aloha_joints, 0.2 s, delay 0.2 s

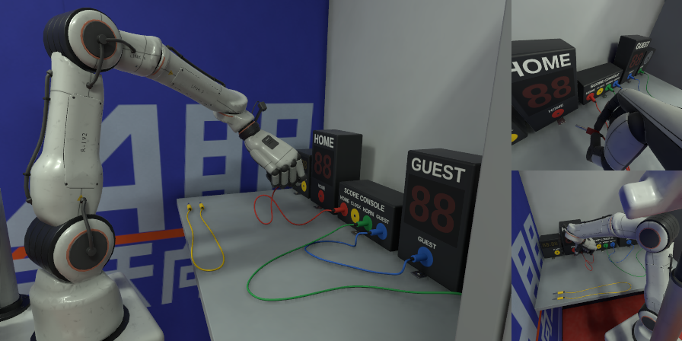R joints -18 4 108 -59 65 107, 646 70 98, 39 20 -90, 24 -97 -11, 0, tips 25 50 155, 26 78 157, 10 64 90, -14 61 80, -31 59 72. Torso joints 359. Base. Camera -2 -652 363, 58 79 -22, 80 -59 0
[-0.318, 0.071, 1.888, -1.027, 1.126, 1.873, 0.00, 0.025, 0.050, 0.155, 0.026, 0.078, 0.157, 0.010, 0.064, 0.090, -0.014, 0.061, 0.080, -0.031, 0.059, 0.072, 0.359, 0.000, 0.000, 0.000]

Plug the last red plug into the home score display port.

[-0.415, 0.388, 1.600, -1.111, 1.488, 2.193, 0.00, 0.026, 0.058, 0.151, 0.027, 0.070, 0.153, 0.010, 0.064, 0.090, -0.014, 0.062, 0.079, -0.031, 0.059, 0.073, 0.359, 0.000, 0.000, 0.000]
